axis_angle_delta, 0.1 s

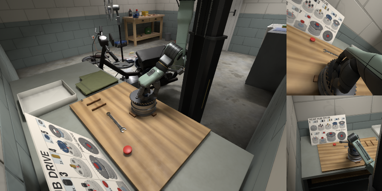R 441 276 110, 6 0 -100, 100 -2 6, 1, tips 18 42 129, 25 69 132, 8 54 76, -13 52 68. Base. Camera 668 815 534, -29 -77 -56, -93 36 -2

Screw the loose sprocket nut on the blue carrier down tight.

position: 0.0 -0.4 0.0; rotation: -0.30 0.83 0.47 0.3; gripper: 0.3; thumb: -0.1 -0.1 0.0; index: 0.0 0.1 0.0; middle: 0.0 0.0 0.0; ring: 0.0 0.0 0.0
base: 0.0 0.0 0.0
